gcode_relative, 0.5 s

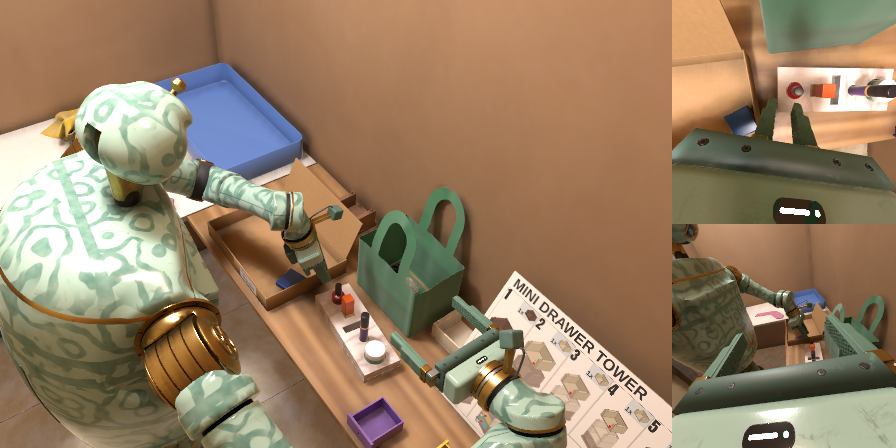R 402 -307 382, -11 99 -7, 99 11 0, 110. L 424 72 106, 35 -9 -93, -25 -97 0, 21. Base. Camera -27 -767 1180, 36 62 -70, 88 -48 2

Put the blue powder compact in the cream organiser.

T2 G91 G1 X-38.5 Y70.8 Z-40.1 A-1.8 B-6.4 C5.2 S14.4
